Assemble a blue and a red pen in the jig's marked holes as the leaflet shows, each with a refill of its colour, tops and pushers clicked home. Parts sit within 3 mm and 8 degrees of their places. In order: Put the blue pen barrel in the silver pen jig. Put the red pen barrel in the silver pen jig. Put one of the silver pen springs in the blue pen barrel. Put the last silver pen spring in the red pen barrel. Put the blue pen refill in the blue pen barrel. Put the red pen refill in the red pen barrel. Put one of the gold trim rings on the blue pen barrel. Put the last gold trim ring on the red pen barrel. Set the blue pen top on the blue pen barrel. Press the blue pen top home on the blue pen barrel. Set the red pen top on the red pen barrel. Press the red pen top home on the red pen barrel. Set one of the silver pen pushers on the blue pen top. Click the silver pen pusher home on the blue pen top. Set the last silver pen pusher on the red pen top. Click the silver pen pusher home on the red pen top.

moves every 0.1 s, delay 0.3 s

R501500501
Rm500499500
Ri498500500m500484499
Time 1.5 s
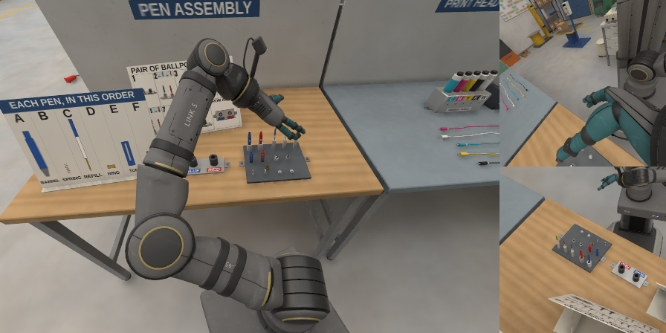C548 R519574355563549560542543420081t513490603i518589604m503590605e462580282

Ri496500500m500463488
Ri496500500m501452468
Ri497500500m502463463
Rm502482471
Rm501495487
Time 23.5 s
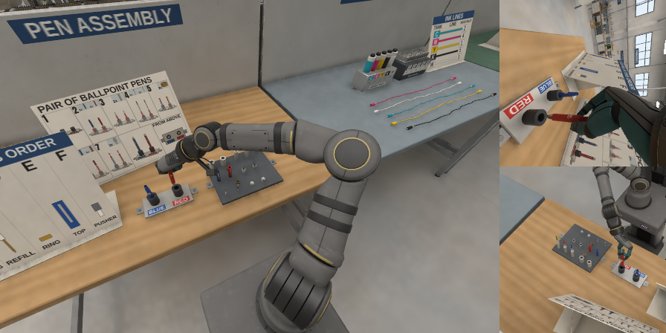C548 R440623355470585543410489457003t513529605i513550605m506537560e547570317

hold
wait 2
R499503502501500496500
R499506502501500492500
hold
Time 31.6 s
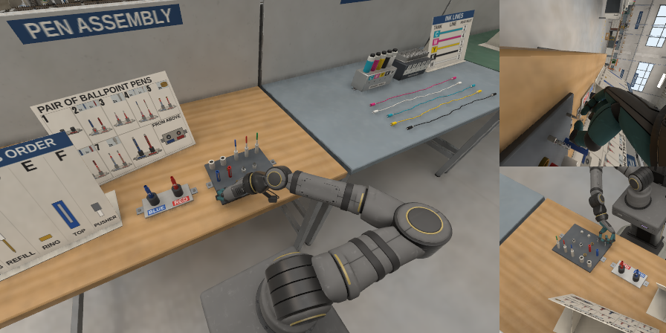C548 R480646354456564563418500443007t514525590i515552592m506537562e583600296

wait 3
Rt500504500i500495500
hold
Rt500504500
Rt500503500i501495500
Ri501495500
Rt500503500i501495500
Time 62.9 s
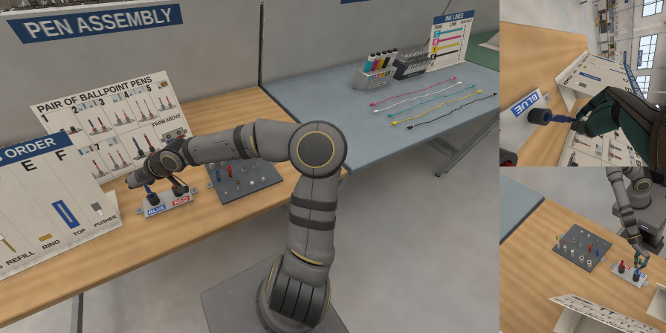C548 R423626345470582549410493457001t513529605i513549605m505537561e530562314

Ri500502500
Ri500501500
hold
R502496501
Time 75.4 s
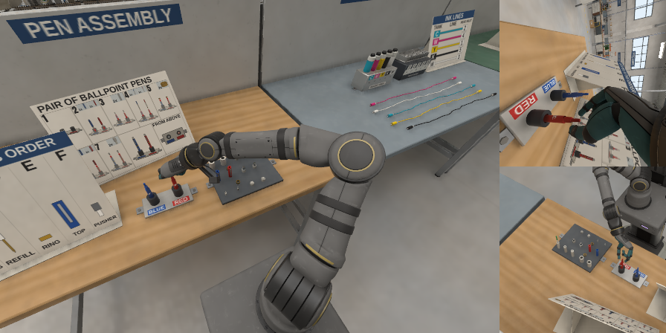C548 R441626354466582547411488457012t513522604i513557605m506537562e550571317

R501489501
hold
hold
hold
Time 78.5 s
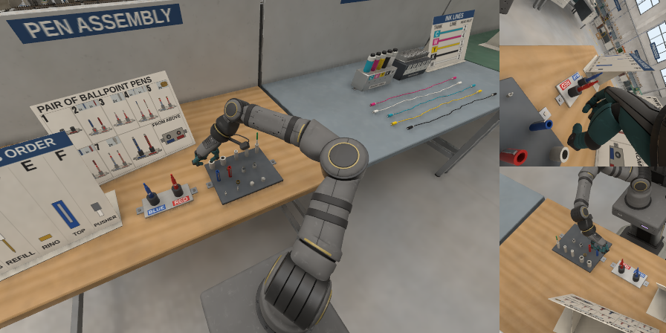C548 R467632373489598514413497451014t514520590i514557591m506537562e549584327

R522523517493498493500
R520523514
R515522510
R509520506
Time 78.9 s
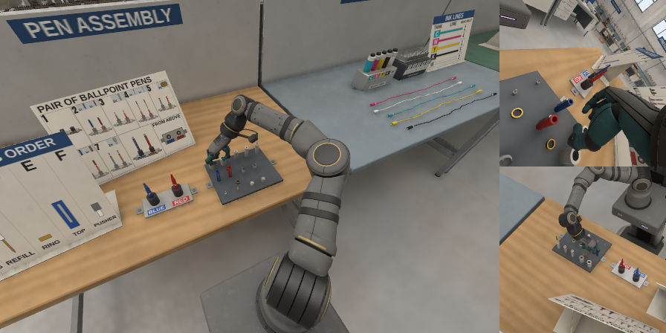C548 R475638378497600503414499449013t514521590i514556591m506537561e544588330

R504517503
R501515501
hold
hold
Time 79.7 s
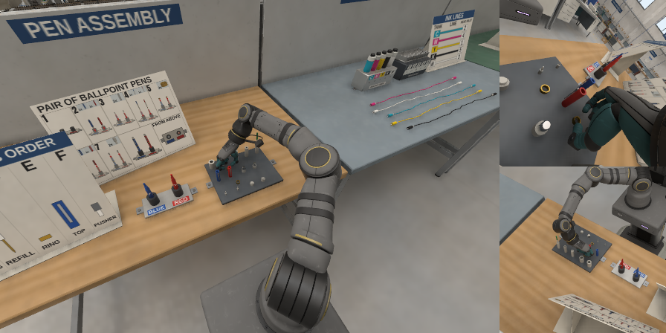C548 R481650382500600500415500448014t514521590i514558591m506537563e543594333

hold
R501503501
R501507501
R501510501
R500509501
R500506500
hold
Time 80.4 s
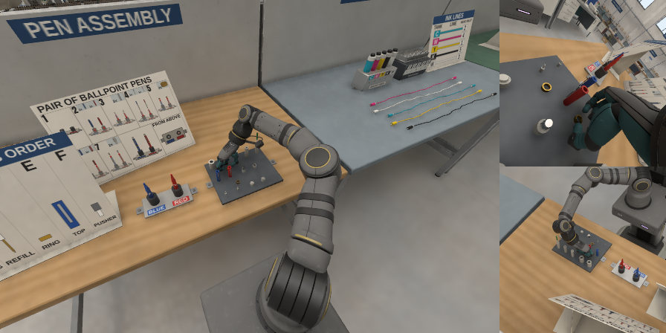C548 R481651382500600500415500448014t514521590i514558591m506537563e543594333

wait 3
Ri499501501
hold
Ri499501502
hold
Rt500500501
hold
hold
Rt501505500i501496501
hold
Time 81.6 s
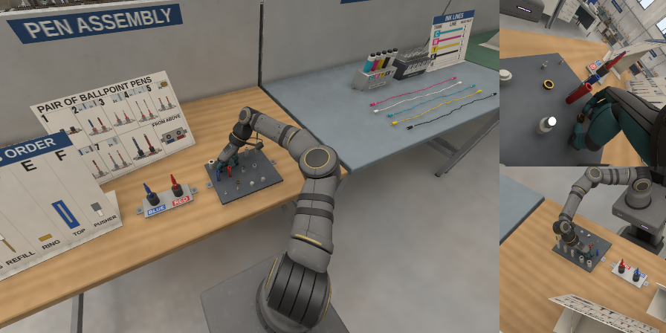C548 R481652382500600500415500448013t514521591i514557591m506537563e543595334

Ri501495500
Ri500495500
Ri500496501
Rt500501500i500496501
Rt500498500i500500501
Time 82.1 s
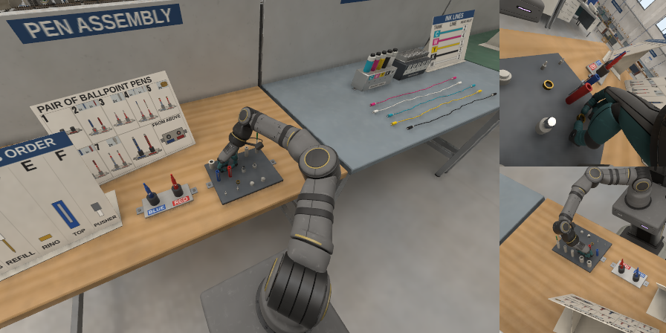C548 R481652382500600500415500448006t515526590i515552591m506537563e543595334

Rt500501499i500499499m500500499
R501502501t500503498i500497498m500500497
hold
R500500501t501504499i501496499m500500497
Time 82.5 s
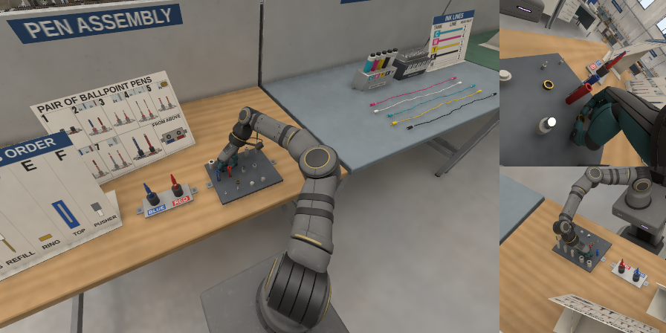C548 R481652382500600500415500448006t515525590i515550591m506537563e543595334

R500498501m500500497
R500496501
R500495500t500505499i500496499m500500497e502501500
R500493500i500495498
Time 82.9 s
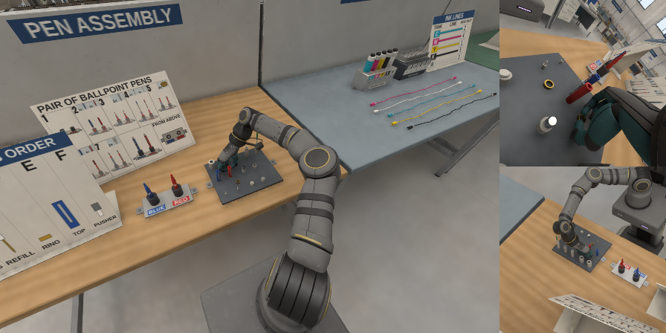C548 R481653382500600500415500448004t515526590i515549591m506537559e543595334

R501491500m500500497
R499485499
R496478497
R488470493m500501498
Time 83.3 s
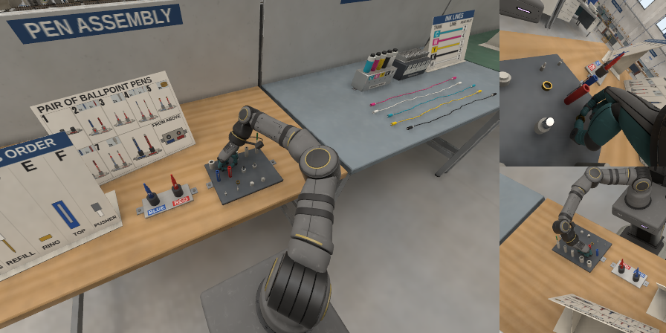C548 R481651382500600500415500448004t515527590i515549591m506537556e544596333

R477464486
R466461479
R458463473
R452466470
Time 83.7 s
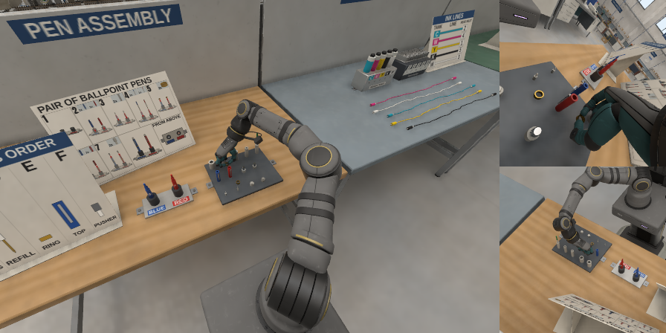C548 R477641383500600500415500447004t515527590i515549591m506538553e542590336

R449471468
R447474467e478487498
R446477467e476490499
R446480466
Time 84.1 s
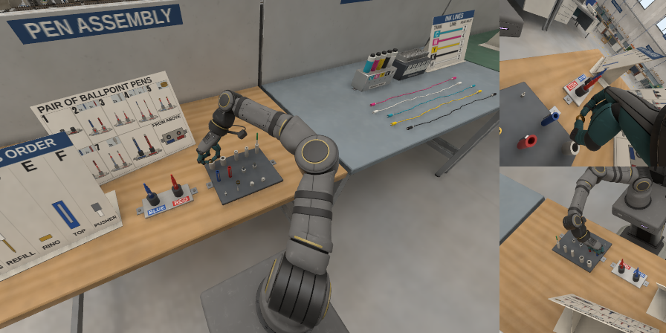C548 R464630375501600500415500447004t515527590i515549591m506538553e539584335

R445483466
R445486465
R444489465
R448494468
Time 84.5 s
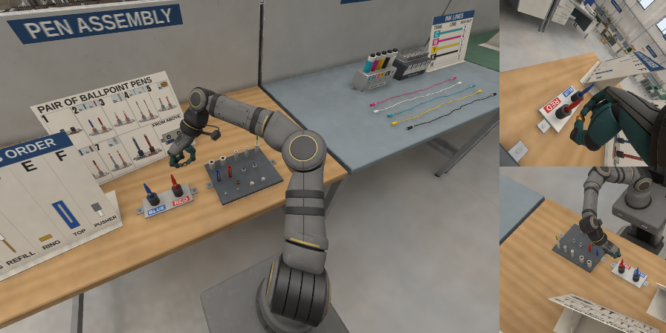C548 R447624362501600500415500448004t515527590i515549591m506538553e531581331

R455500472
R466507479
R480512487
R490513494
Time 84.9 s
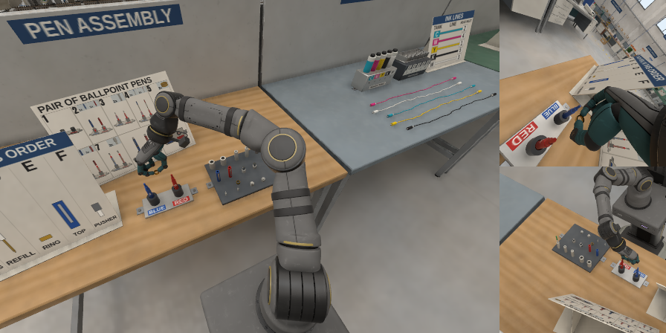C548 R427620352501600500415501447004t515526591i515549591m506538553e517577333

hold
hold
hold
hold
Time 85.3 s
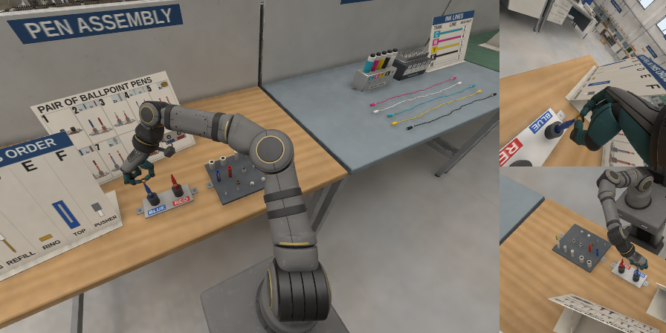C548 R421624348500600500415500447004t515526591i515549591m506538553e513578333

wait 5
R501499501
hold
hold
R501500500501500493500t501504498i501496498
R500501499503500487500m500500501
R499502499504501483500t500503499i500497499
R499504499504501484500t500502499i500498499m500499502
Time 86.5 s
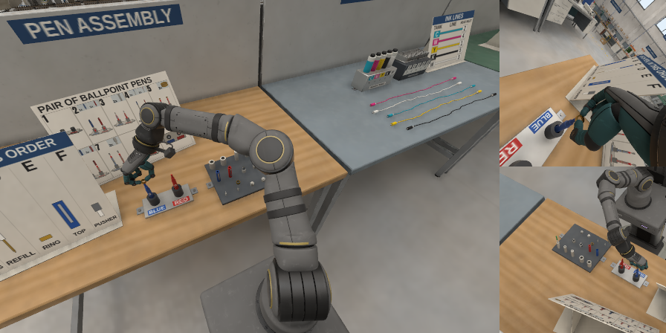C548 R421624349500600500415500447004t515526591i515549591m506538553e513579333

R499508500502501489500m500499502
R499512500501500494500m500499503
R500511500
Rm500500502
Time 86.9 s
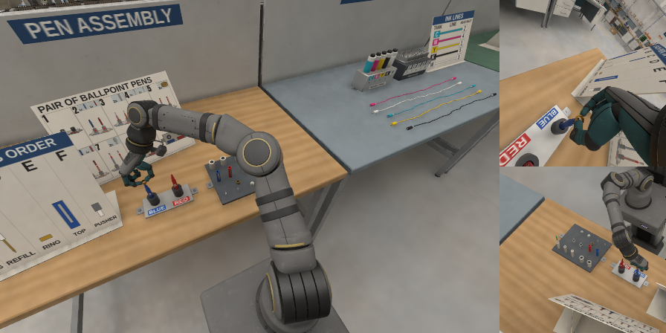C548 R422625348518598504416517448004t515526591i515549591m506537554e504578330

hold
Rm500500501
hold
Rm500500501
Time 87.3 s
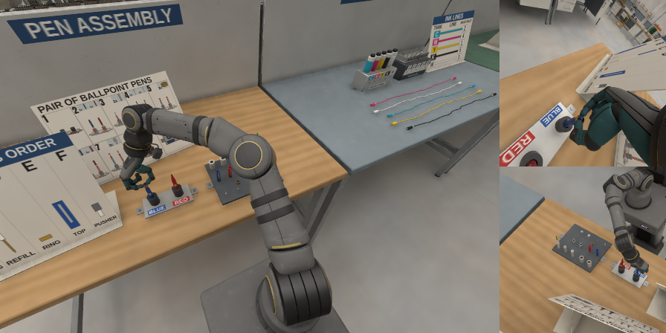C548 R422628348521598504417520448004t515526591i515549591m506537557e503579330

hold
hold
R500500500
R499501500
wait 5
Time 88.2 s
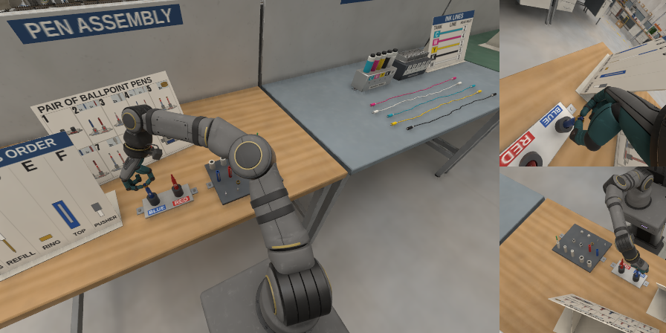C548 R421628348521598504417520448004t515526591i515549591m506537558e503579330

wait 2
R501502500
R501504500
R501506500
R501506501
R501505501
hold
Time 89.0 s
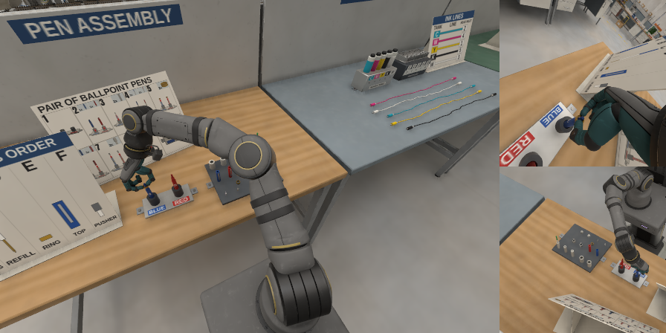C548 R421629348521598504417520448004t515526591i515549591m506537558e503579330

hold
hold
hold
Rt500501500i500499500
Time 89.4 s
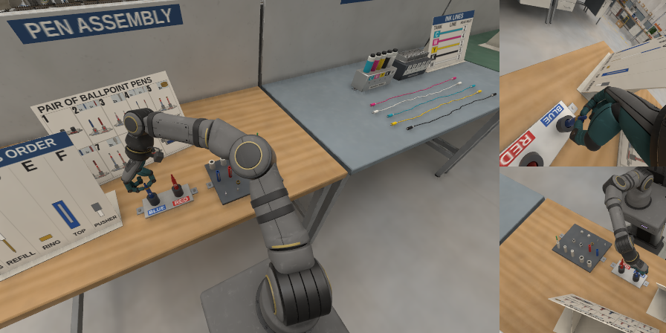C548 R421631348521598504417520448004t515526591i515549591m506537558e503580331

Rt501500500i500499500
Rt500499500i500501500
Rt500498500i500502500
Rt500497500i500503500
Rt499495500i499507500m500500501
Ri499507500m500500503
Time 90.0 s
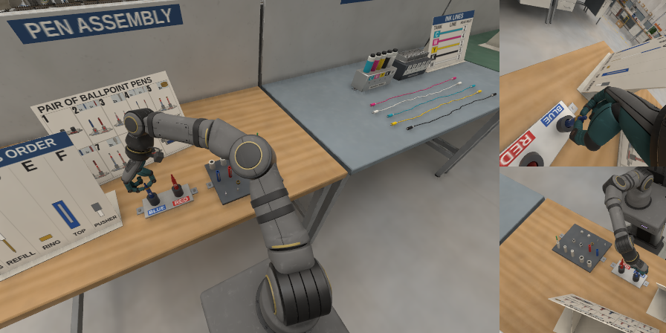C548 R421631348521598504417520448005t515526591i515549592m506537558e503580331

hold
Rt500499500m500500503
hold
R501495500
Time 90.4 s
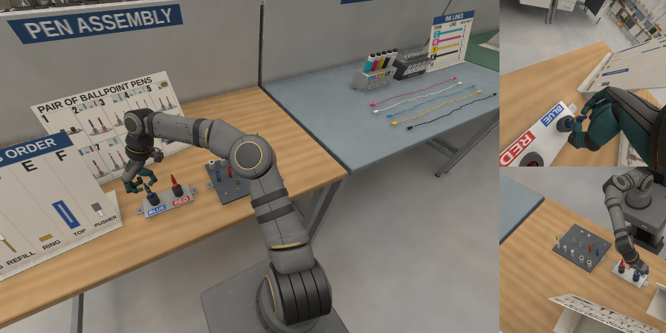C548 R421631348521598504417520448012t515522591i515555592m506537559e503580331

R502486500
R507477502e506495498
R516472505500502502500
R530474509500503503500
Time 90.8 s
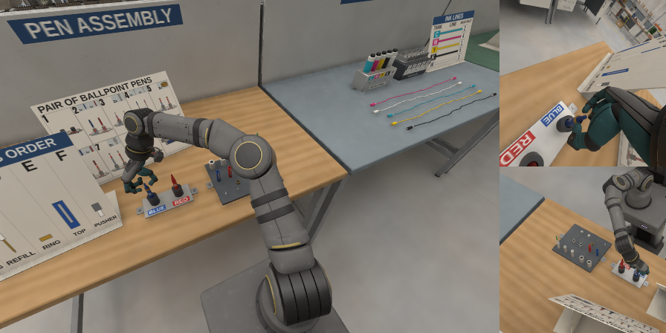C548 R421630348521598504417520448014t515521591i514557592m506537562e503580331

R544480513499504504500
R555490517499505505500
R561499518499506506500
R564507519499506506500
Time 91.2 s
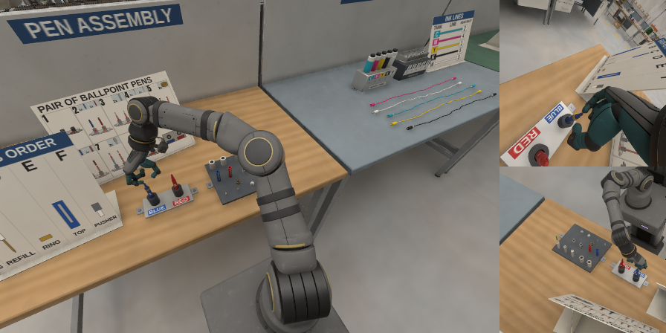C548 R430623348518598504415518451014t515521591i514557592m506537562e512576327

R564513519499506506500e560499492
R563517519499506505500e556504491
R562520518499506505500
R561522518499505505500
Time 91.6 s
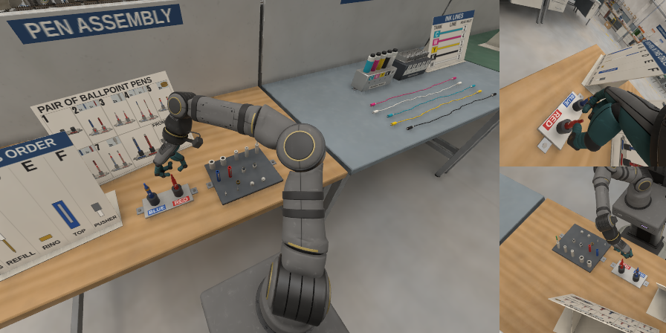C548 R450624354511599502410511457014t515521591i514557592m506537562e532573325

R560525517499505506500
R559528517499505506500
R557531517499505505500
R551533515
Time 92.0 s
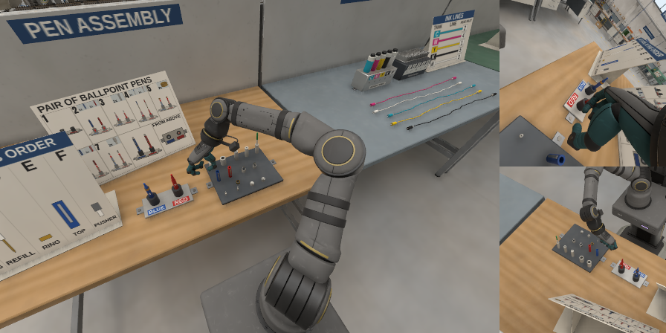C548 R470631360505600501407505463014t515521591i514557592m506537562e549575321

R541533512
R528531508
R516527505
R507520502
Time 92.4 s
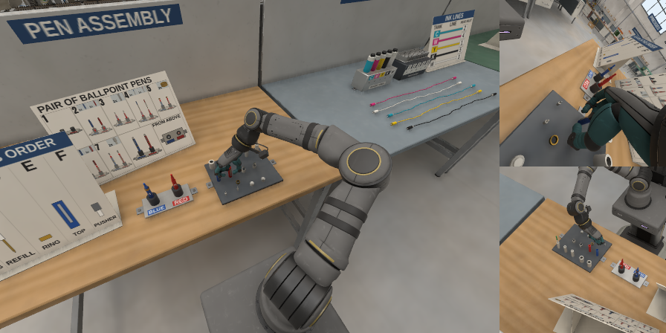C548 R487642365500600500406500467014t515521591i514557592m506537562e560581318

R502511501
hold
hold
hold
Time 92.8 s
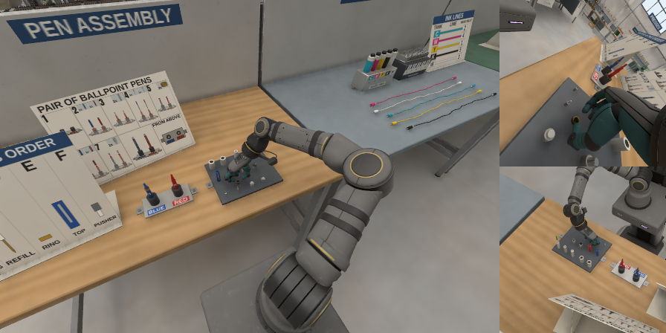C548 R491649366500600500406500467014t515521591i514557592m506537562e562584318

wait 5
R499500500
hold
hold
R499505500
R499509500
R499511501
R499510501
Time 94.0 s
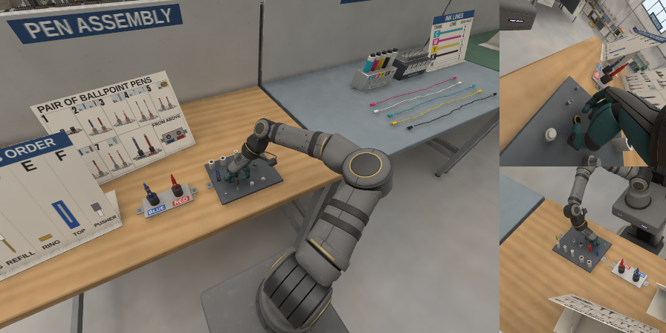C548 R491649366500600500406500467014t515521591i514557592m506537562e561584318

hold
hold
Ri500501501
hold
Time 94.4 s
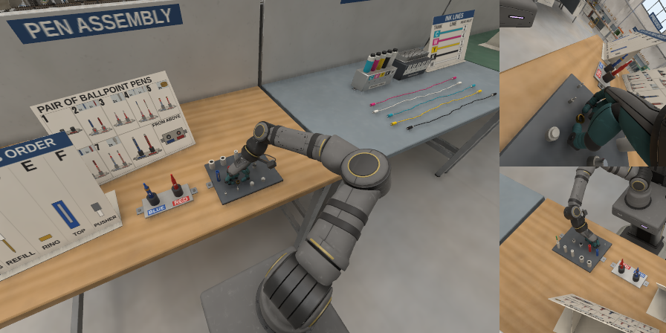C548 R490653366500600500406500467014t515521591i514557591m506537562e561585319

Rt499501500
hold
Ri499502501
hold
Ri499502502
hold
Rt500499501i499502502
hold
Rt501505500i500496501
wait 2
Ri500496501
Ri500496501
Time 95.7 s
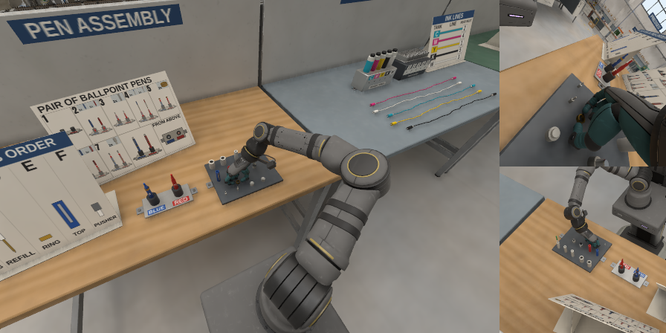C548 R490653366500600500406500467009t514524590i515555591m506537562e561586320

Rt500501500i500496501
Rt500498500i500500501
Rt500500499i500499499m499500499
Rt500503498i500497498m500500497
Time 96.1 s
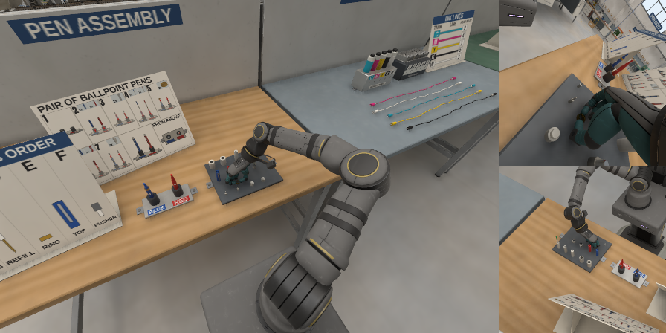C548 R490653366500600500406500467005t515526590i515551591m506537562e561585320

hold
R501501500t501504499m500500497
R501499500m500500497
R501497500
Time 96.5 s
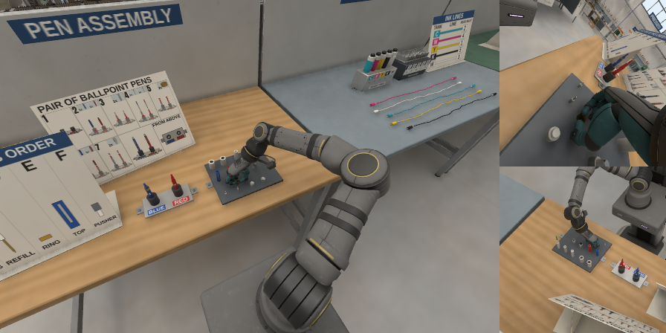C548 R490653366500600500406500467004t515527589i515550590m506537560e561586320

R500495500i500496499m500500497
R500492501
R500489501t500504499i501496499m500500498e502499498
R497484500i501496499m500500498
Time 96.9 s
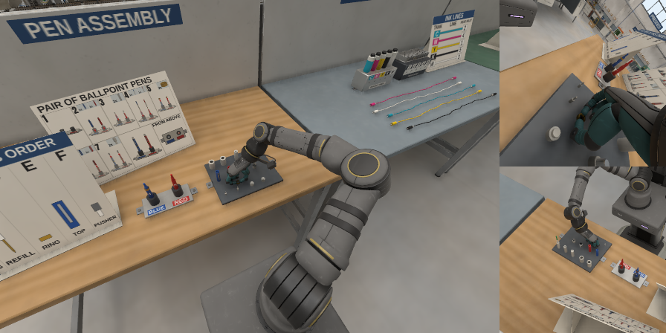C548 R491652366500600500406500467004t515527590i515550590m506537557e561585319

R490478498
R478471495
R464465491t500505499i500495498m500501498
R452464489
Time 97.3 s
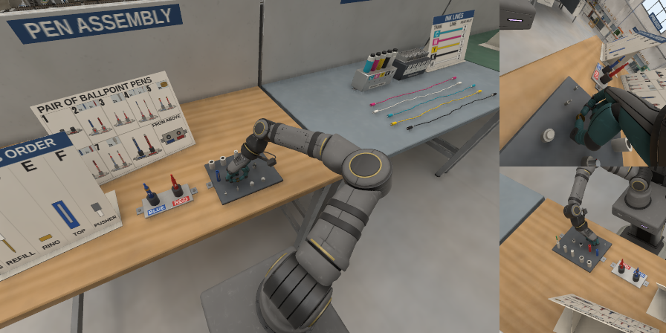C548 R490648366500600500406500467004t515527590i516550591m506537554e561584319

R444464487
R440467486
R439469486
R438472485
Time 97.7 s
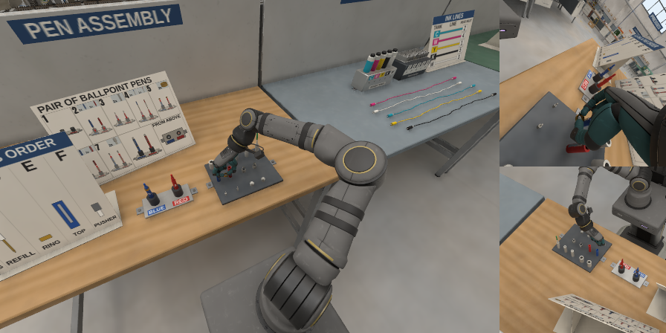C548 R476636363501600500406501467004t515527591i515550592m506538552e554578320

R437475485
R441480486
R448486488
R462495491
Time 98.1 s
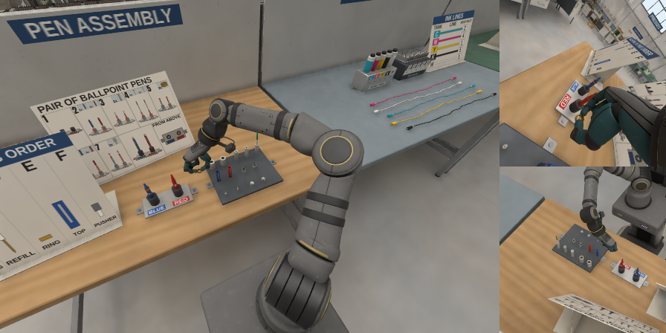C548 R456627358501600500406501467004t515527591i515549592m506538552e541574323

R477504495
R489508497
hold
hold
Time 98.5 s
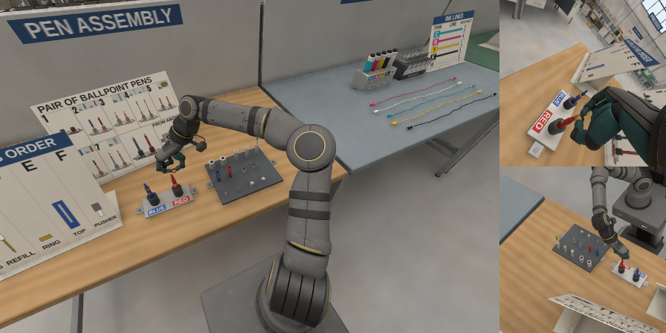C548 R441624355501600500406501467004t515527591i515549592m506538552e531573326

hold
hold
hold
hold
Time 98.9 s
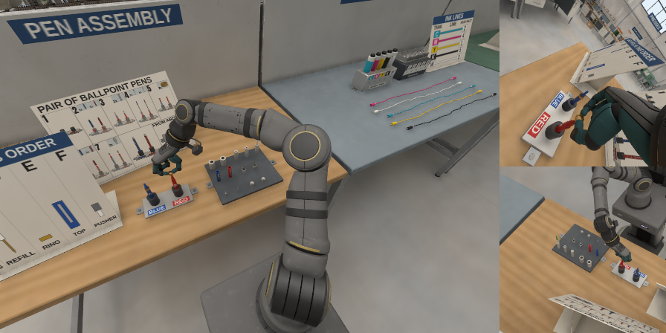C548 R440626355501600500406500467004t515527591i515549592m506538552e530574326

hold
R500500501501500494500t501504498i501496498
R499501501501500487500t501503498m500500501
R498501501501501483500i501497499m500500502
R499503501501501483500t500502499i500498499m500499503
R499507501m500499503e482503502
R500512501501500494500m500499503
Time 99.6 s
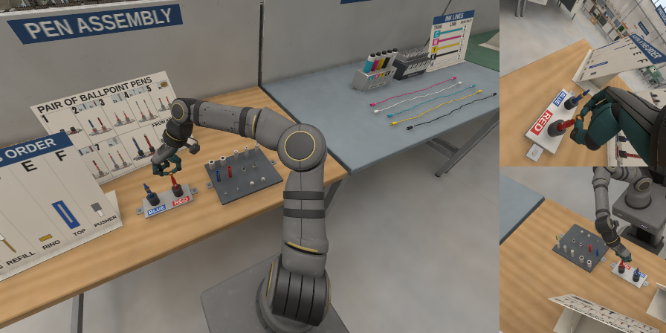C548 R440626355509600500406508467004t515527591i515549591m506538553e528573326

R500511500t500502499
R500506500m500500502
Rt500501499
hold
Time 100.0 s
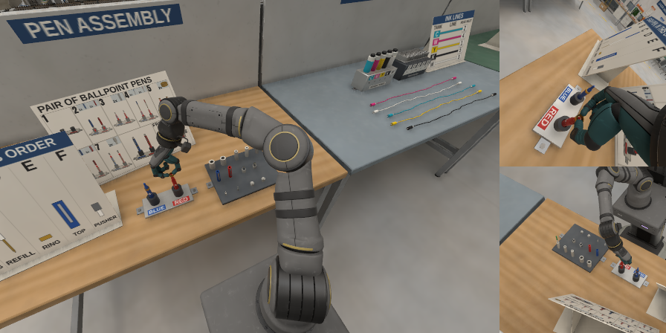C548 R440628355521598501408520467004t515527591i515549591m506537556e521573326

Rm500500501
hold
Ri500499500
hold
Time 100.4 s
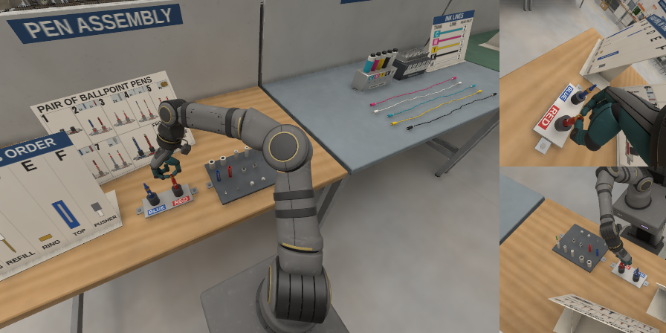C548 R440629355521598501408520467004t515527590i515549591m506537558e521574326

hold
R500502500
R500505500
R500508501
